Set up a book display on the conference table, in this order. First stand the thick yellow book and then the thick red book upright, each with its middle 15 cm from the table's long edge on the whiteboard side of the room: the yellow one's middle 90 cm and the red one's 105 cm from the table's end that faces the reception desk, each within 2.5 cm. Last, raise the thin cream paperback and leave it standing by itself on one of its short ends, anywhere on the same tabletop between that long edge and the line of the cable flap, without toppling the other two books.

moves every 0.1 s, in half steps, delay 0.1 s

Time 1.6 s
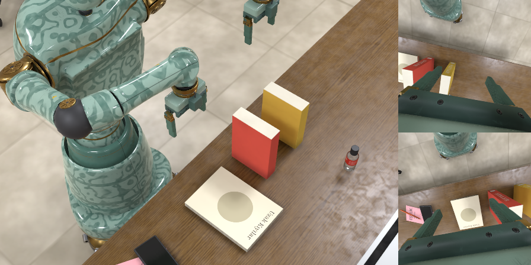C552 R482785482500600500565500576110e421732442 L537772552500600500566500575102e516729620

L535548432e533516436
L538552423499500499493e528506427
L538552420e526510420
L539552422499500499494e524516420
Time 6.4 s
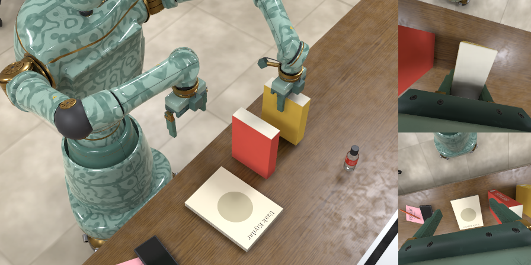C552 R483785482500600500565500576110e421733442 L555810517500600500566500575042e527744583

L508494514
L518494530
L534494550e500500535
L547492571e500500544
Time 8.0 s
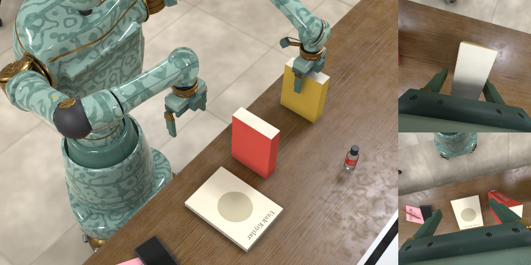C552 R482785482500600500565500576110e421732442 L574815543500600500566500575075e528750598

L499498501
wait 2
L500484500
L500464500
L497438500
L497420500
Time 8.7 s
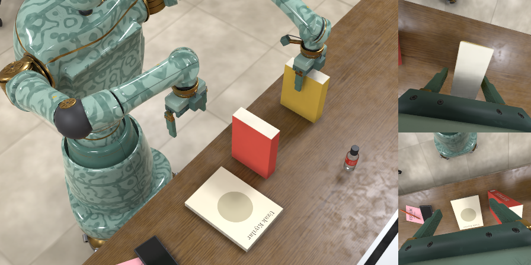C552 R482785482500600500565500576110e421732442 L574810543500600500566500575075e527747599

L496408496e492454494
L489408488
L469432464
L449464441
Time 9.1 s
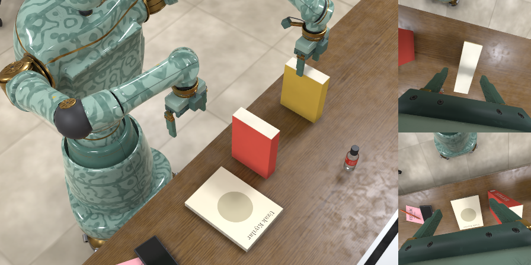C552 R482785482500600500565500576110e421732442 L572791541500600499566500575075e526738596

L440488428
L437500422500500500503
L436504420
L436504423
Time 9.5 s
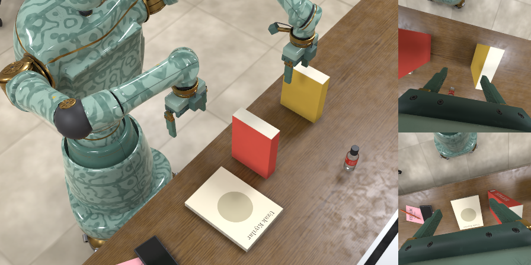C552 R482785482500600500565500576110e421732442 L559789524500600500566500575078e525735587

L436504423
L436504423
L436504423e486486436
L436504423500500500503
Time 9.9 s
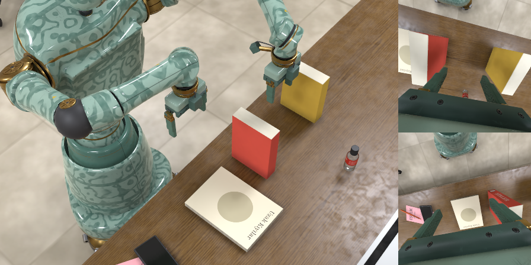C552 R482785482500600500565500576110e421733442 L545790507500600500566500575078e523732574

L440504428
L445504433
L459502451
L473500468
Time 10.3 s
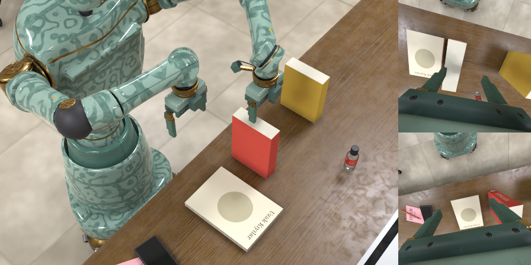C552 R482785482500600500565500576110e421733442 L532791492500600501566499575081e519731561

L486500485497500500500
hold
hold
L499510501500500500497
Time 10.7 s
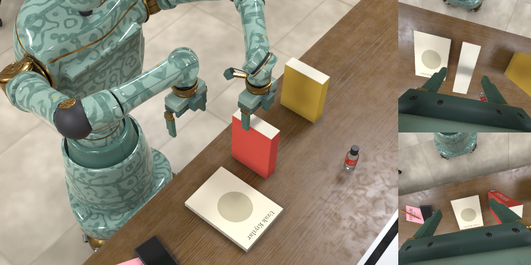C552 R482785482500600500565500576110e421733442 L530791489500600500566500575081e519731560

L500526500500500500494
L501544501
L503554503500500500497
L503558503
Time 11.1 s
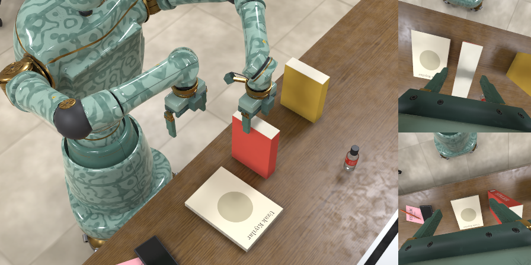C552 R482785482500600500565500576110e421733442 L530799489500600500566500575072e520736560

L501556504
L500546503
L500534503
L500516500
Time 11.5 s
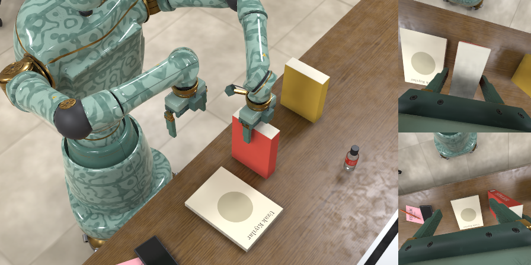C552 R482785482500600500565500576110e421733442 L531810489500600500566500575072e522742560

L500504500500500500497
L499498501500500500497
L499498501500500500460
L500498500500500500460
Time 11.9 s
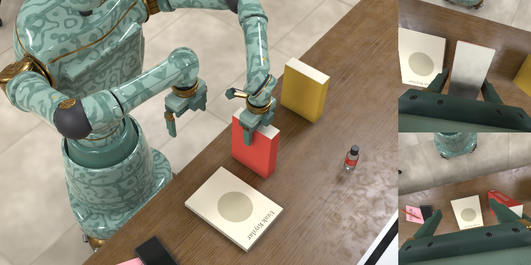C552 R482785482500600500565500576110e421733442 L531812489500600500566500575054e522742559

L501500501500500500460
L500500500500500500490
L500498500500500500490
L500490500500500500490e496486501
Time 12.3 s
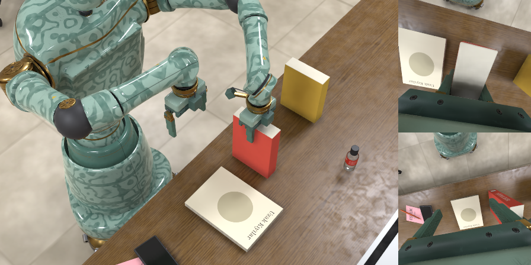C552 R482785482500600500565500576110e421733442 L531812489500600500566500575042e522742559

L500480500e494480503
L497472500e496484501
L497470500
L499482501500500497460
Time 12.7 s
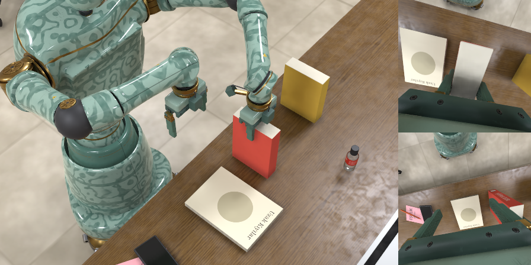C552 R482785482500600500565500576110e421732442 L531807489500600500566500575043e521739560

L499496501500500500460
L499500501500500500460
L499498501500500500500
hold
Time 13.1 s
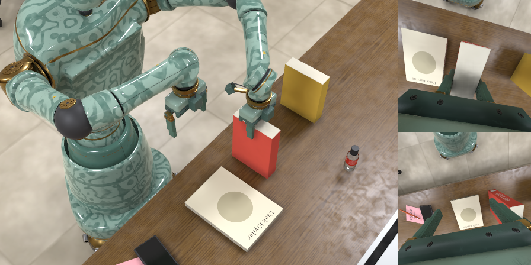C552 R482785482500600500565500576110e421732442 L531806489500600500566500575043e521738560

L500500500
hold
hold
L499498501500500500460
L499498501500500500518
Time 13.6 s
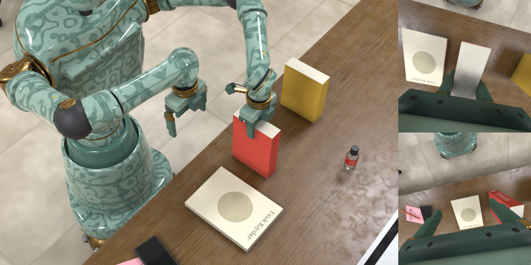C552 R482785482500600500565500576110e421732442 L531807489500600500566500575042e521739560

hold
hold
hold
L499500501
L499510501
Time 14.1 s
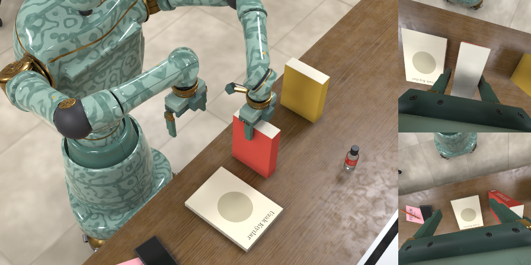C552 R482785482500600500565500576110e421732442 L531807489500600500566500575060e521739560

L500518500
L500522500
L501520501500502500500
L500512503
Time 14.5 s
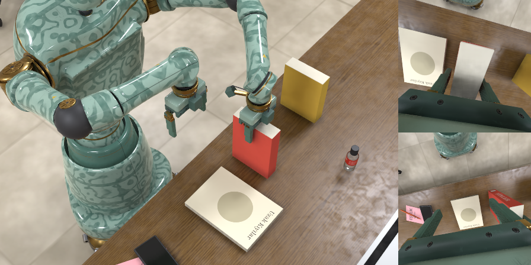C552 R482785482500600500565500576110e421732442 L531811489500600500566500575060e521741559

hold
hold
L499498499499500499460
L499498499500500500460
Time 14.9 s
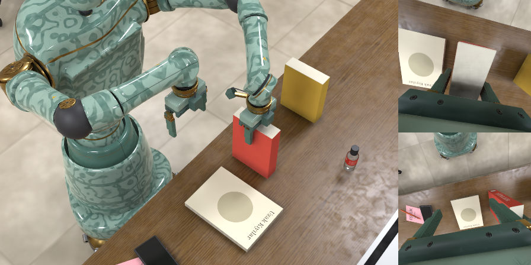C552 R482785482500600500565500576110e421732442 L531812489500600500566500575060e521742559

L499498501500500500460
L499498501500500500490
L499496501500500500490
L499488501500500500490
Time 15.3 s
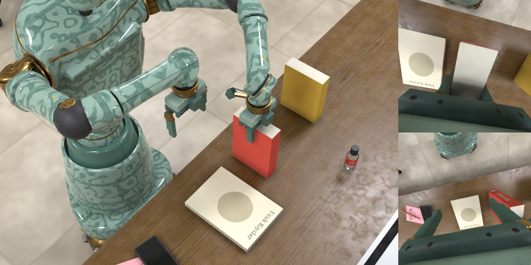C552 R482785482500600500565500576110e421732442 L531812489500600500566500575042e521741559

L500480500
L500472500
L499472501
L499476501
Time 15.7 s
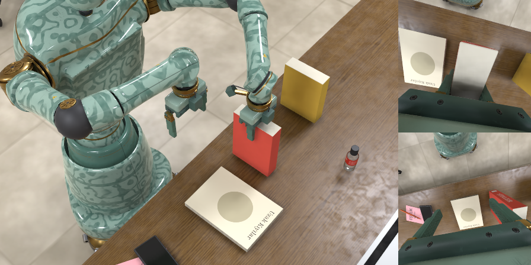C552 R482785482500600500565500576110e421732442 L531808489500600500566500575042e521740560

hold
hold
hold
L508496514
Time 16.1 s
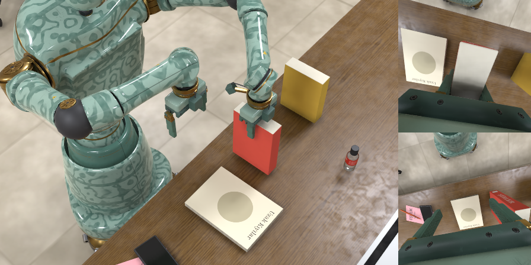C552 R482785482500600500565500576110e421732442 L531807489500600500566500575042e521739560

L518494530
L534494553
L546494569
L554494581500498500500
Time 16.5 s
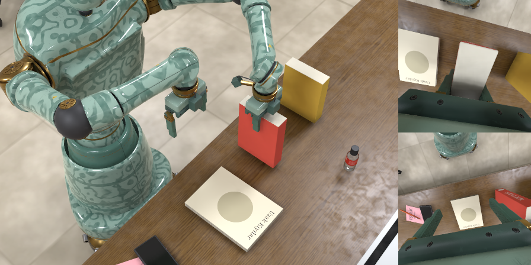C552 R482785482500600500565500576110e421732442 L538807500500600500566500575042e524739570

L554496581
L542508565
L528518545
L515520524
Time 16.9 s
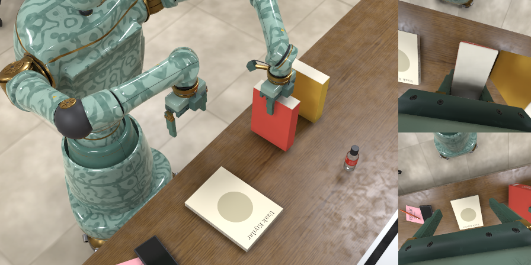C552 R483785482500600500565500576110e421732442 L548809514500600500566500575042e527742582

L503516509
L497506503
L499502501500500500533
hold
